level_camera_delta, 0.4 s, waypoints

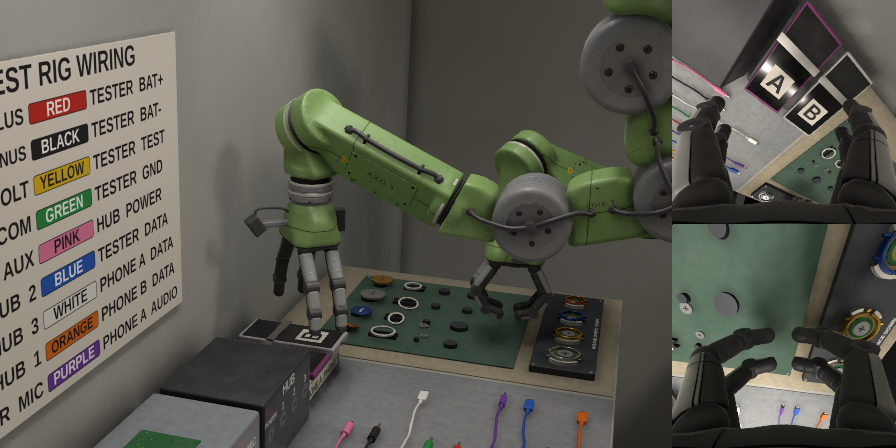R 286 564 1397, -4 100 -4, 99 4 -14, 16, tips 18 -16 131, 18 16 131, -18 16 130, -18 -16 131. L -27 479 1218, 0 100 1, -37 -1 93, 126, tips 18 74 147, 18 -74 147, -18 -74 147, -18 74 147. Base. Camera 1412, 1 29 96, 100 -2 0

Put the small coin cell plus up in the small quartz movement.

R405505526494553503500t500500499i500500499m500500500r500500501 L500500500500500500500
